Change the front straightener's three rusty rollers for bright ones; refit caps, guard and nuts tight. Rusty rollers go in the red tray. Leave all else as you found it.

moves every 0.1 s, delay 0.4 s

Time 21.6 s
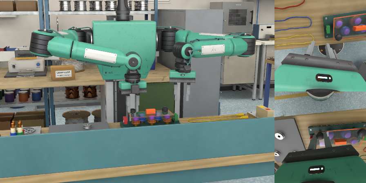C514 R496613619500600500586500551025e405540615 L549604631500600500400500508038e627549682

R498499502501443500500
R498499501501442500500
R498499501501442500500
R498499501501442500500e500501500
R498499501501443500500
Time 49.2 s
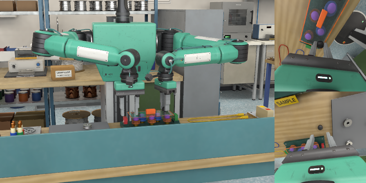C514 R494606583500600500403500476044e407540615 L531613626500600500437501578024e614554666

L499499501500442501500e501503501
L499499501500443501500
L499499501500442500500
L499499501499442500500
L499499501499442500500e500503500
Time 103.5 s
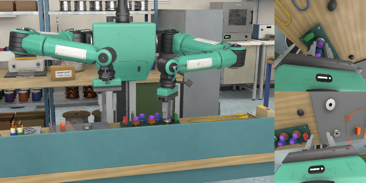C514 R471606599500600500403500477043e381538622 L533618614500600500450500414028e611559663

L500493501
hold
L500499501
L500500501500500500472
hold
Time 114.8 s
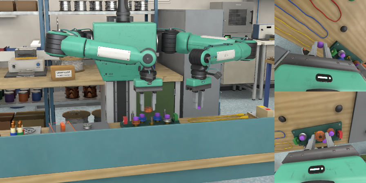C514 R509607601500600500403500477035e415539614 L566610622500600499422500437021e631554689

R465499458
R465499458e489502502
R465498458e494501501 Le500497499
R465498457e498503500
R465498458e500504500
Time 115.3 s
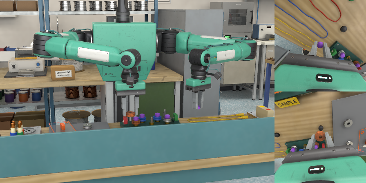C514 R492606578500600500403500477035e405541615 L566610622500600499422500437021e631554689

R465499458
R466500458
R467505459
R468512461
R475523470499501500500
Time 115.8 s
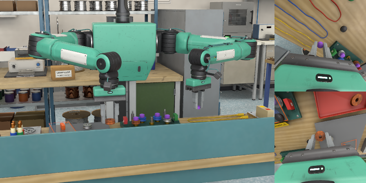C514 R474606555500600500403500477035e402542615 L566610622500600499422500437021e631553689

R482531479
R491534490
R497531497
R500524501
R500518502
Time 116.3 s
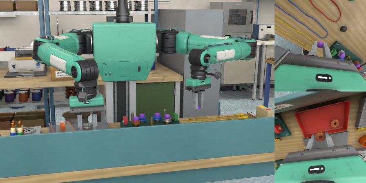C514 R459613535501600500402501478035e409550614 L566610622500600499422500437021e631553689

R499510502
R499506502
hold
R500500502
hold
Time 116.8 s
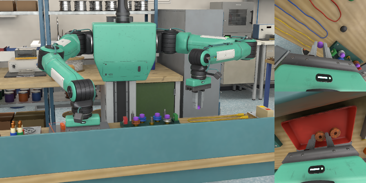C514 R458627533500600500402500478035e412556614 L566610622500600499422500437021e631553689

hold
R500500502500500500510
R500500502500500500508
hold
hold
R499494501
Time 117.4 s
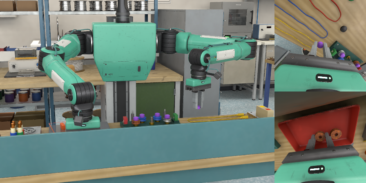C514 R458628533500600500402500478035e412557614 L566610622500600499422500437021e631553689

R499488501
R499479502
R499470504
R497467514500500500511
R495473532
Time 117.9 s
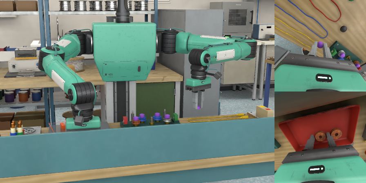C514 R458626533500600500402500478043e412556614 L566610622500600499422500437021e631553689

R493483548
R493492555501499499500
R494497557e458490513
R494500558e462491514
R494500557e466496514
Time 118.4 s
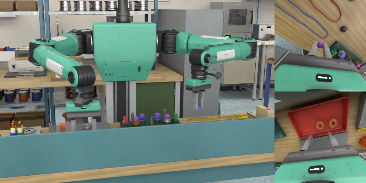C514 R457613544500600499402499478054e396547616 L566610622500600499422500437021e631553689

R494500557
R494500557
R494500558
R494502557
R495505555500499500500e479500513
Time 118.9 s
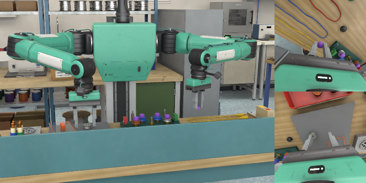C514 R453613573500600499403500477054e375543624 L566610622500600499422500437021e631553689

R495511546e487502509
R497516532
R498517519
R499512508501500500500
R500506502
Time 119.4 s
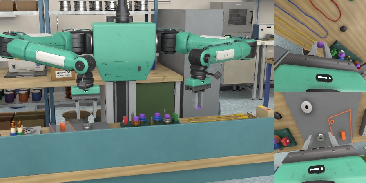C514 R450615600501600499403500476054e362543631 L566610622500600499422500437021e631553689

hold
hold
hold
hold
hold
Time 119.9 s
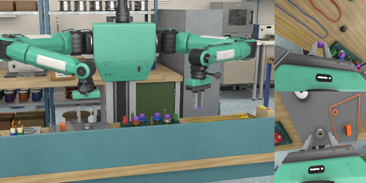C514 R450620605500600500403500476054e362546632 L566610622500600499422500437021e631553689

hold
hold
R499504501
R499509501
R499512501
R500512501
R500509501
R500505501
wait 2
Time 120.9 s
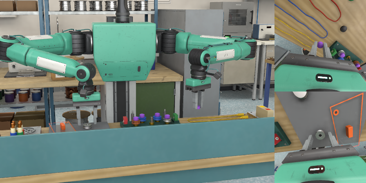C514 R449624605500600500403500476054e362548632 L566610622500600499422500437021e631553689

R500499501500500500460
R500499501500500500460
R499499501500500500460
R499499501500500500465
hold
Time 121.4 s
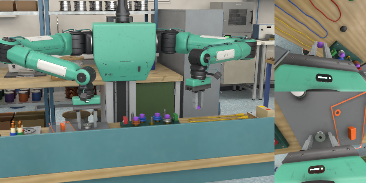C514 R449626605500600500403500476054e362549631 L566610622500600499422500437021e631553689

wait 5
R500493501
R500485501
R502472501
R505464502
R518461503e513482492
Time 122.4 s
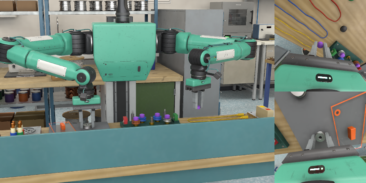C514 R449626605500600500403500476035e362548631 L566610622500600499422500437021e631553689

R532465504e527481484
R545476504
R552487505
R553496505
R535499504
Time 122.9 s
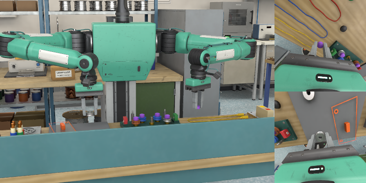C514 R456609606500600500403500477036e367540629 L566610622500600499422500437021e631553689

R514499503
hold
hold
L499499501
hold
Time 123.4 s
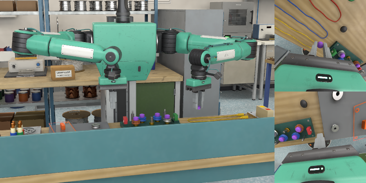C514 R477606607500600500403500477000e384539620 L566610622500600499422500437021e631553689

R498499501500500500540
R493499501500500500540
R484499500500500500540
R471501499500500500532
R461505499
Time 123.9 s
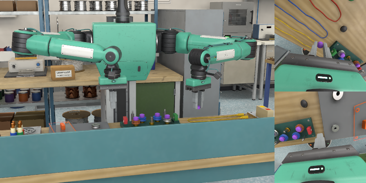C514 R476606607500600500403500476000e384539621 L566610622500600499422500437021e631553689

R461517499
R469528499
R483530499
R494525500
R499515501e504506498
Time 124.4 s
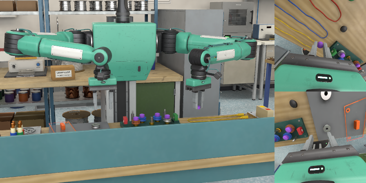C514 R462609606500600500403500476051e371541626 L566610622500600499422500437021e631553689

R500507501e504502498
R500502501e501499499
hold
hold
hold
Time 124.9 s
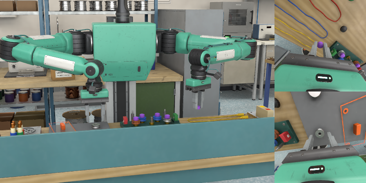C514 R458620606500600500403500476051e368546628 L566610622500600499422500437021e631553689

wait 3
R500503501
R500508500
R500511500
R500512501
R500509502
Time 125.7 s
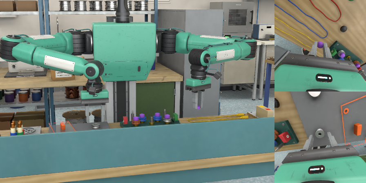C514 R458621606500600500403500476051e369546627 L566610622500600499422500437021e631553689

R500505501
hold
hold
R499500501500500500460
R499500501500500500460
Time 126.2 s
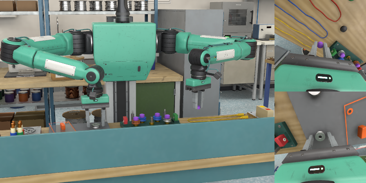C514 R458626606500600500403500476051e369549627 L566610622500600499422500437021e631553689

R499499501500500500462
hold
hold
R500499501
hold
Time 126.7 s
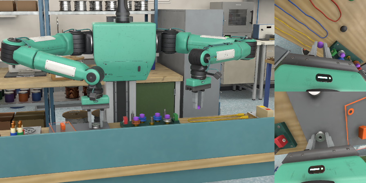C514 R458626606500600500403500476035e369549627 L566610622500600499422500437021e631553689

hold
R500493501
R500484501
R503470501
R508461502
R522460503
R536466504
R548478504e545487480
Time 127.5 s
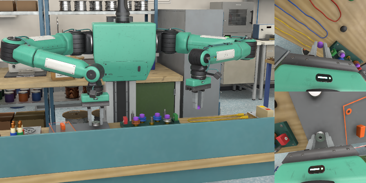C514 R458620606500600500403500476035e369546627 L566610622500600499422500437021e631553689

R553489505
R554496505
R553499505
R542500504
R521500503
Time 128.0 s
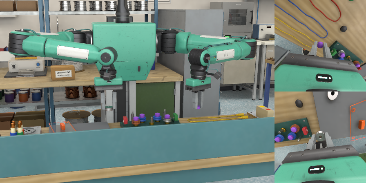C514 R478606607500600500403500476011e386539620 L566610622500600499422500437021e631553689

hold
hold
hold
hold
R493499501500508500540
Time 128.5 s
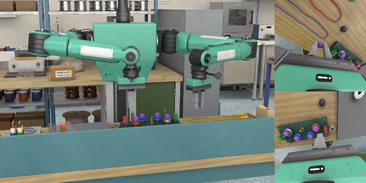C514 R495606609500600500403500476000e402540616 L566610622500600499422500437021e631553689

R485499502500516500540
R471499503500520500540
R463501503499520500500
R467507503500519500500
R477512502500517500500
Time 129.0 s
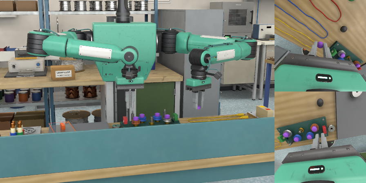C514 R493606609500600500401500484019e401540616 L566610622500600499422500437021e631553689

R489512501500510500500
R496508501500507500500
R500503501500518500500
R500500501500534500500e503499499
R499499501500543500500
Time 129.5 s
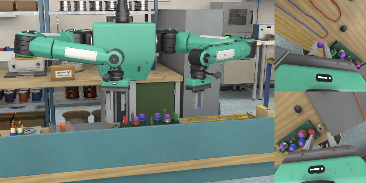C514 R478610610500600500401500517048e386542619 L566610622500600499422500437021e631553689

R499499501500546500500
R499499501500546500500
R500498500500542500500e501496500
R499499501500527500500
R499499501500511500500
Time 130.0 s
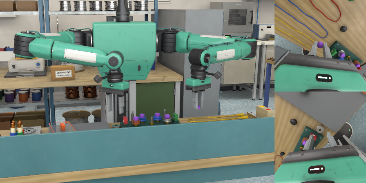C514 R478611610500600500427500568048e386542619 L566610622500600499422500437021e631553689

hold
hold
hold
hold
hold
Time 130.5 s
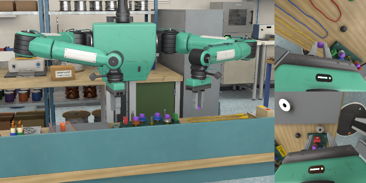C514 R479611610500600500460500592048e386541620 L566610622500600499422500437021e631553689

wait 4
R499506502
R500513502
R500519502
R500519501
R500519501
R500519501
R499519500
R499519501
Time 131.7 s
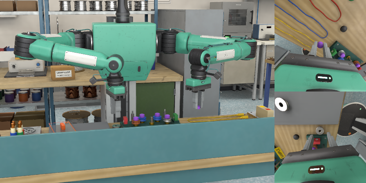C514 R479617610500600500460500592048e387545619 L566610622500600499422500437021e631553689

R499515501
R500509501
hold
hold
hold
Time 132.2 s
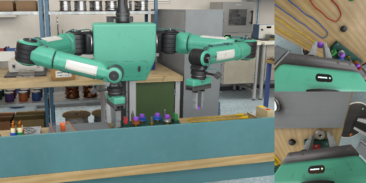C514 R479627610500600500460500592048e388550619 L566610622500600499422500437021e631553689

R499499501499500500460
R499499501499500500460
R499499501500500500460
R499499501500500500490
R499499501500500500490
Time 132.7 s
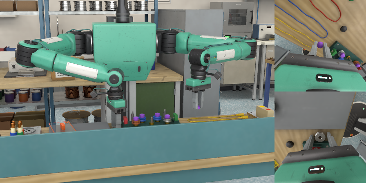C514 R479629610500600500460500592045e388551619 L566610622500600499422500437021e631553689

R499499501500500500490
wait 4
R499494501
R499487501
R500481501
R500479501
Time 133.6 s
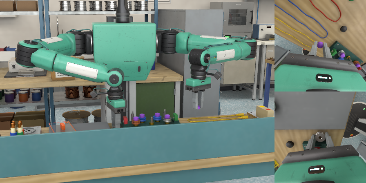C514 R479629610500600500460500592035e388551619 L566610622500600499422500437021e631553689

R500478501
R499478501
R499478501500499500500
R500478500500497500500
R504480501500491500500e505488499
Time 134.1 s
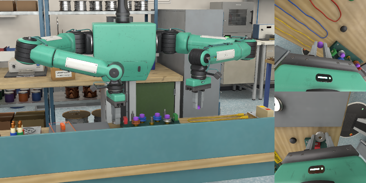C514 R479621610500600500460500592035e387546619 L566610622500600499422500437021e631553689

R508482501500484500500
R513485501500481500500
R517489502500481500500
R519492501500482500500
R520494501500481500500
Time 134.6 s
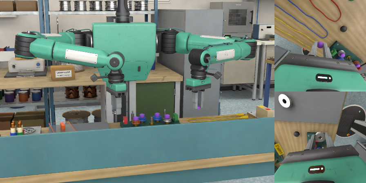C514 R481610610500600500448500586035e388540619 L566610622500600499422500437021e631553689

R519496501500481500500
R519497502500481499500
R520497502500481499500
R520498501500481500500
R520499501499481500500
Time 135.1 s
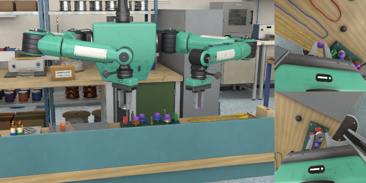C514 R490607610500600500423500563035e398540616 L566610622500600499422500437021e631553689

R520500501499482500500
R519500501500482499500
R519501502500481500500
R519502502500481500500e523502498
R519503501499481500500e521500499
